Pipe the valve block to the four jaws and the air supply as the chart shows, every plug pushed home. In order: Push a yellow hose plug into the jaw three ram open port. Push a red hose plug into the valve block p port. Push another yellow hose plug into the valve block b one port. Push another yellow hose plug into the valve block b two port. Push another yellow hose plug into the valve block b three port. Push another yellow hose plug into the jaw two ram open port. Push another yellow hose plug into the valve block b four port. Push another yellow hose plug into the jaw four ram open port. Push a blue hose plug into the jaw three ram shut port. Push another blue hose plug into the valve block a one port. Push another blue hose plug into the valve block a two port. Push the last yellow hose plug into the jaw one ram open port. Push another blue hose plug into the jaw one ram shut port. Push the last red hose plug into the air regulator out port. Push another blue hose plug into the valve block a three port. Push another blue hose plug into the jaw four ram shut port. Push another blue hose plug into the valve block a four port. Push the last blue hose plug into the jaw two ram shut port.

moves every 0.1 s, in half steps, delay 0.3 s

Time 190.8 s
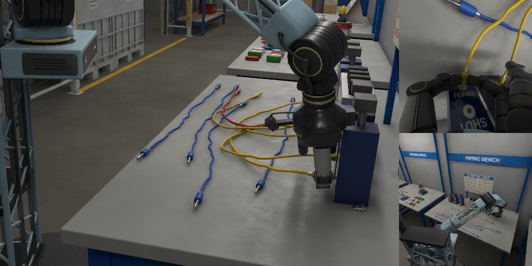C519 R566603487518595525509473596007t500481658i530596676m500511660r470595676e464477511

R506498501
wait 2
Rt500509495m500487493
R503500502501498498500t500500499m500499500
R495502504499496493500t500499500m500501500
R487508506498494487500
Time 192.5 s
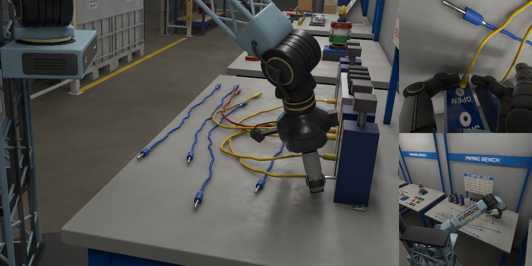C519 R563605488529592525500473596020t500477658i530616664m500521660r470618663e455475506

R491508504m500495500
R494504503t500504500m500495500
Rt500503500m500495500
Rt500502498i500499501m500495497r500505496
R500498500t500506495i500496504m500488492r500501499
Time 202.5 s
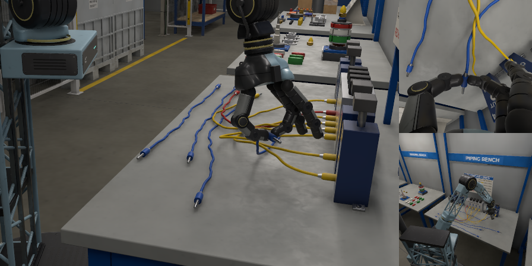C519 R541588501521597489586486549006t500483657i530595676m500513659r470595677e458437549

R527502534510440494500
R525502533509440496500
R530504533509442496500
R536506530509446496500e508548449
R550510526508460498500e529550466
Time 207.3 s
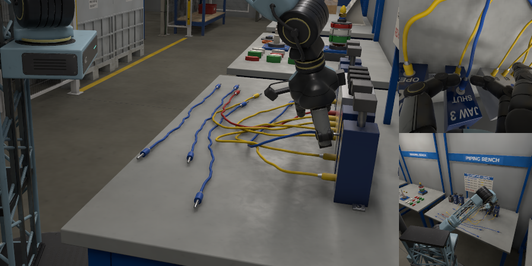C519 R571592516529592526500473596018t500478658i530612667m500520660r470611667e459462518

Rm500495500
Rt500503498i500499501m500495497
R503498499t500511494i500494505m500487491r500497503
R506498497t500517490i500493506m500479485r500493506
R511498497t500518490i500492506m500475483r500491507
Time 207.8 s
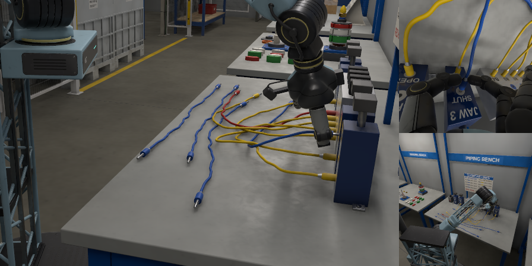C519 R570592516529592526500473596010t500479658i530625657m500514660r470624657e458461518

R515498497i500492506m500475484r500492506
R518498496i500492506r500492506
R521498496i500492505r500492505
R524498495i500492505r500492505
R523498497500500500500i500492505r500492505
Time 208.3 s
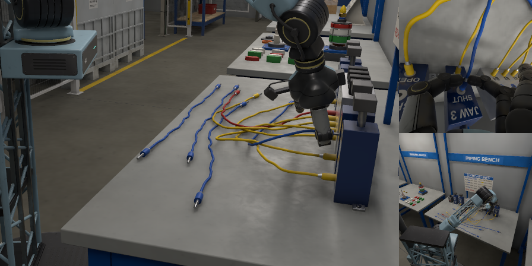C519 R571592515529592526500473596006t500483656i530614665m500513659r470615665e459462518

R518496496i500492505r500492505
R518496496i500492505r500492504
R521498496
hold
R518496496r500496502
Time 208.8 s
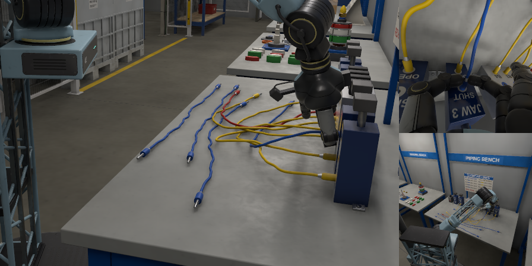C519 R574592515529592526500473596006t500484656i530602673m500513659r470602673e461464518

R514496499
R513496498
hold
hold
R505498498500500500500t500514493i500503498m500476486r500503498
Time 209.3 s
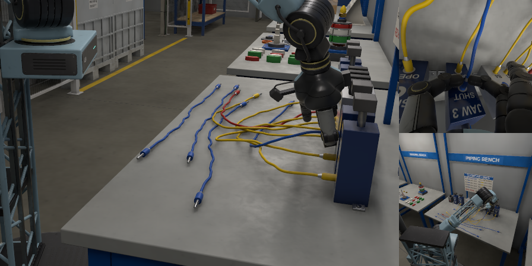C519 R574592515529592526500473596006t500484656i530598675m500514659r470595676e460464518

R498500499t500506497i500512492m500487493r500514492
R498500499t500497500i500520487m500501499r500522487
R498498499t500494501i500519488m500506501r500521487
R489482503t500494501i500516488m500507501r500515489
R478466511500498500500t500495501m500506501r500510492
R471456539500492500500t500498500m500502500
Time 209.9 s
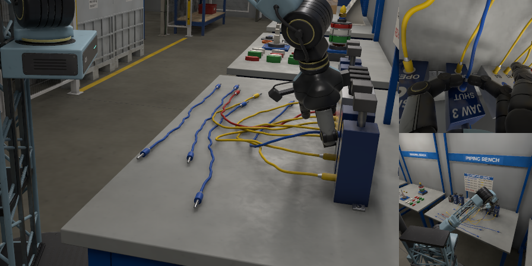C519 R574592515530592526500473596010t500482657i530613666m500515659r470612667e460463518

R473458572497484501500
R481468606496474502500t500501500
R489480625495466504500
R501490632494462503500
R509496634494462503500
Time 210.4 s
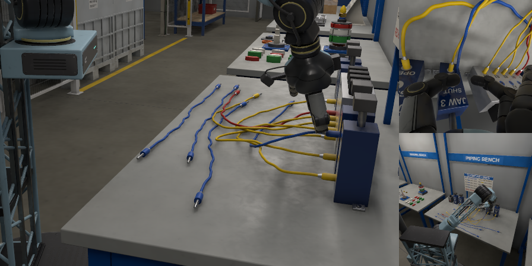C519 R568583525528592526492475596020t500477657i530625657m500521660r470625657e455453524

R514498637495462502500
R515500635495462502500
R516502633495464502500
R516500633496464500500
R516500633494462499500
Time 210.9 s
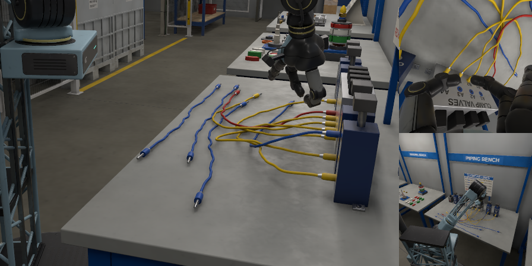C519 R568581561516594529460480589019t500478658i530625657m500521660r470625657e464449536

R515500632494462499500
R515502635494462499500
R515502635495464497500
R516500633495464497500
R516500633495464497500
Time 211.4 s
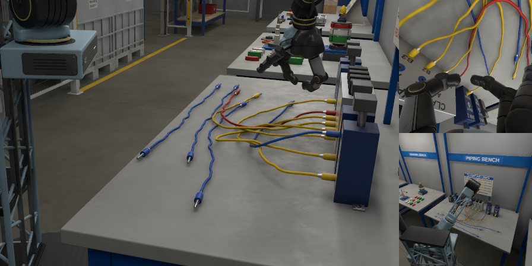C519 R572581596507596527431485571019t500478658i530625657m500521660r470625657e477451550

R515502635495464497500
R515506632495464497500
R513530620496464495500
R511558603496466495500
R506582563498472496500
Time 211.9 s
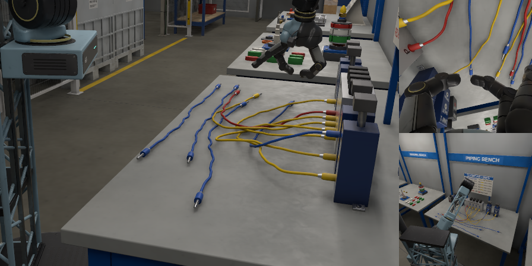C519 R576582632500597523411490545019t500478658i530625657m500521660r470625657e490457568

R503588527498482496500
R501572503500490496500
R501550498
R498526499
R498508499
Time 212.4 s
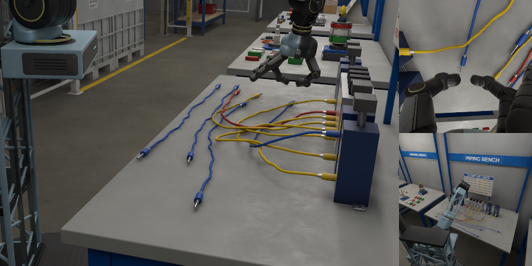C519 R578600650497598520402493521019t500478658i530625657m500520660r470625657e502471577

hold
hold
R497514489499496502500
R494526483499492502500
R496530486
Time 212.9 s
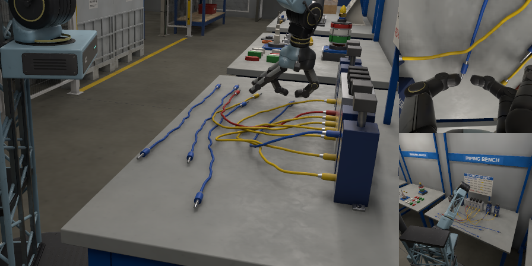C519 R578604650498598520402494520019t500478658i530625657m500520660r470625657e503473577

R498526495
R500522500
R501516498
R501510498
R500506500
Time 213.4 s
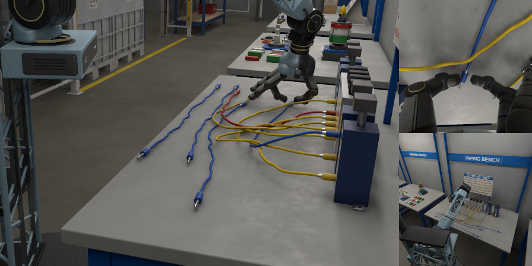C519 R577611648497598520402493517019t500478658i530625657m500520660r470625657e505477576

hold
hold
R498504499t500502501m500497500
Rt500504501m500495500
Rm500495500
Rt500503501m500495500
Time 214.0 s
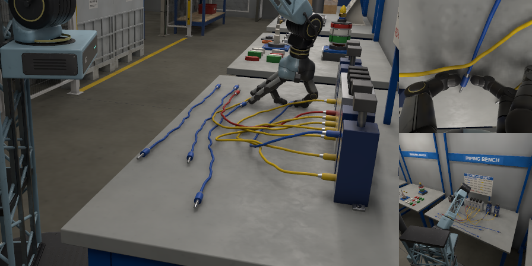C519 R577612647497598520402494517019t500478657i530625657m500520660r470625657e505477576

Rt500498500m500499499
Rt500501499i500497503m500494497r500498502
Rt500505497i500493506m500489494r500494505
R499502502t500508496i500493506m500486492r500491508
R499492502i500492506m500488493r500492507
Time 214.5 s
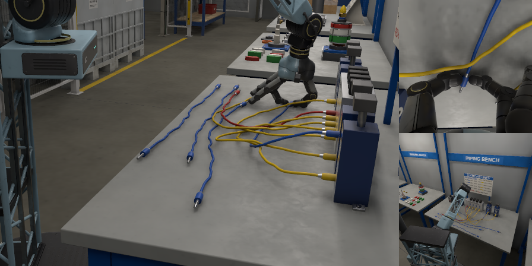C519 R577612647497598520402494517011t500481657i530625657m500516660r470625657e505477576

R500480500t500509496i500492506m500488494r500492506
R500466500i500492506r500492506
R500458500t500506497i500492505m500492497r500494504
R500460500t500503499i500492505m500496499
R500470500i500492505
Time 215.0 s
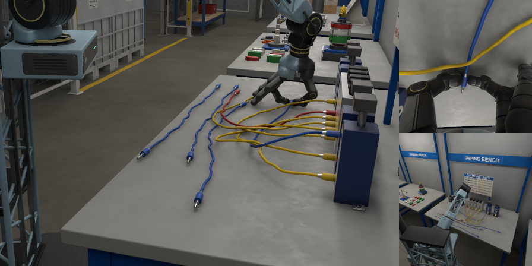C519 R577610647497598520402494517007t500482657i530614666m500513658r470612668e504475576

R500484500i500492505m500495498r500497502
Rt500505498i500494503m500493497r500496502
hold
Rr500498501
Ri500497501r500496502
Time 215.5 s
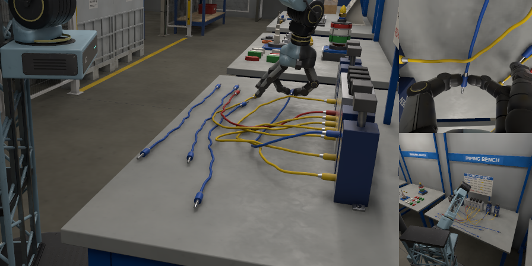C519 R577602647497598520402494517007t500482657i530601674m500513660r470607671e502472575

R500492500
R500468500500506500500i500496501
R499444497499516502500r500497501
R499430490499534506500r500497501
R497430477500550509500t500505497m500492496r500497501
R494442453501558510500t500506497m500490495r500497501
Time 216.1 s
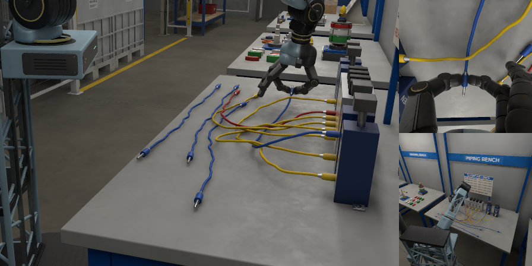C519 R577598647497598520402493520007t500483657i530595676m500514660r470600674e499468575

R493456432501562510500t500507496m500489494
R494478416503564511500t500508495m500487493
R491494414503564511500t500509495m500486492
R490500412504562509500
R490500412506562510500
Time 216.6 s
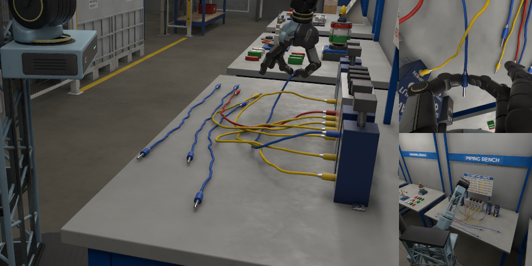C519 R576583636500598521425487564007t500483657i530594676m500513660r470595676e489454573

R491500410507562508500
R492500408507562508500e468476480
R493502411508562507500
R503508414507558504500
R522520421505542503500
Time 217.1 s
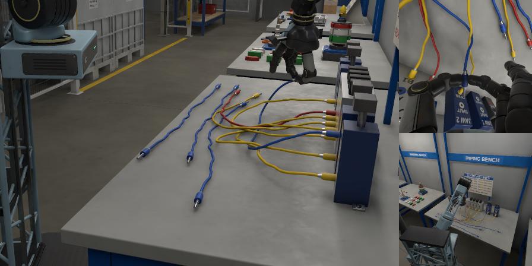C519 R574583612505597524475478594007t500483658i530594676m500513660r470595676e481448566

R537528434503524502500
R542528459502510501500
R532522479
R517510494498500499500r500499500
R507502499t500506496i500500501m500491495r500499501
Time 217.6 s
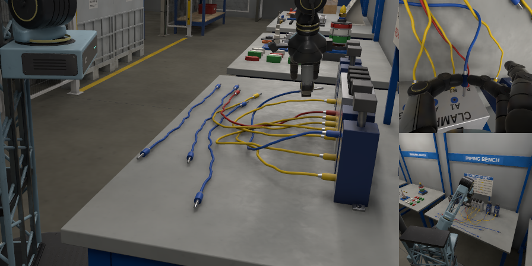C519 R579588592512596526514472595007t500483658i530594676m500513660r470595676e482452560

Rt500504497m500494497
hold
hold
hold
hold
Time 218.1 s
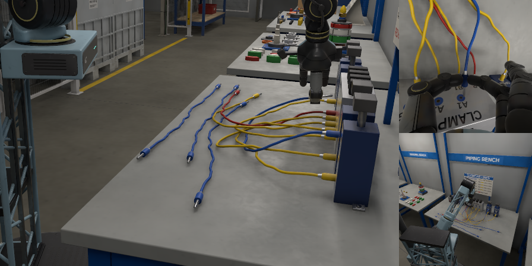C519 R583590591512596526514473595007t500483658i530595677m500514660r470594677e483453560

hold
hold
hold
R507508495501502503500
R515514490501502507500
R517512491
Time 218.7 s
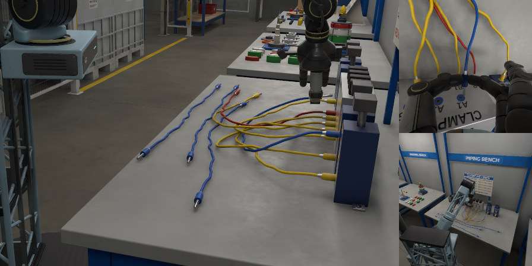C519 R583590591512596526514473595007t500483657i530594677m500513660r470594677e483453560

R514502496501500503500
R511498497
R511498497
R510492499
R510484503
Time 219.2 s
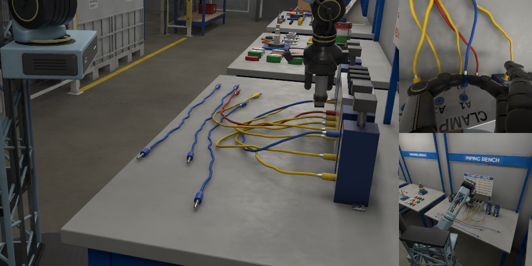C519 R586591589509596526516472595007t500483657i530594677m500513660r470594677e487458559

R511486501
R511492501t500506497i500500499m500493497r500500499
R510496499t500507496m500491496
R510496499t500508496m500490495
R510498499t500509495m500488494r500501500
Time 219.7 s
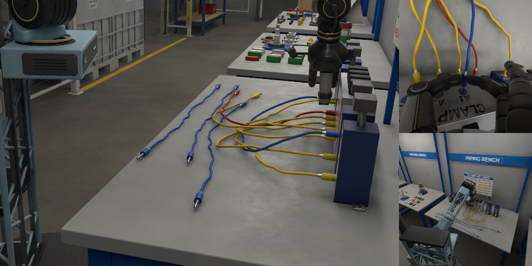C519 R589589589509596526516473595008t500482658i530594677m500513660r470594677e488458560

R507500499t500510494m500487493
Rt500511493
hold
hold
hold
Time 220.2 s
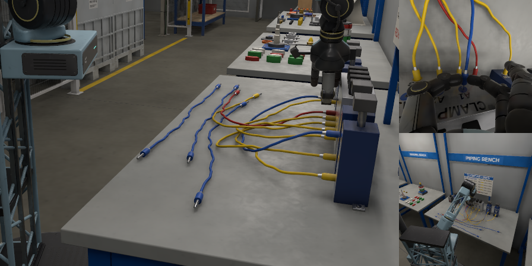C519 R590589589509596526516473595007t500482658i530594676m500513660r470595676e488459560

Rt500509495m500489494
R504500500t500504498m500495498
Rt500499500m500501500
R504500500499498497500
R500502500499496490500t500499500m500501500
R494506503498494483500t500499500m500501500r500501500
R491508504497494480500t500497500i500502499m500503500r500503499
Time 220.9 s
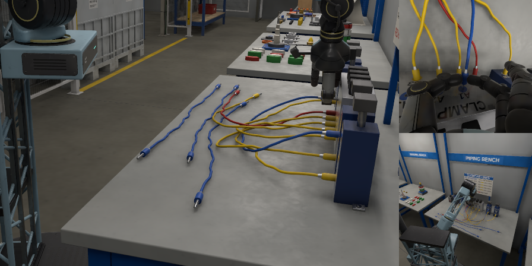C519 R590589589510596526515472595009t500481658i530594676m500513660r470594676e488459560

R489508503497492480500t500495500i500509496m500506500r500509495
R489508503498492478500t500495500i500519490r500516491
R490508501498492478500t500498500i500518490r500520488
Rt500501500i500516489r500516489
R497500501i500513490r500512491
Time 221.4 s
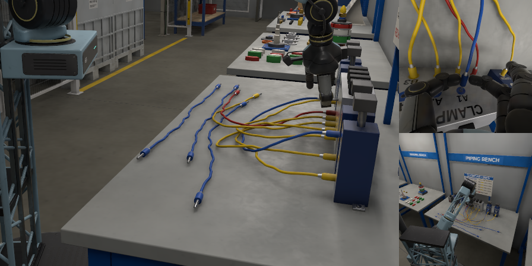C519 R589591590524593526504473596018t500477658i530603672m500518660r470604672e483455556

R500500500498500499500r500505496
Ri500506495r500508493
R500500500500500500500r500505496
R500500500t500502500m500498500r500503497
R495502502t500505500m500494500
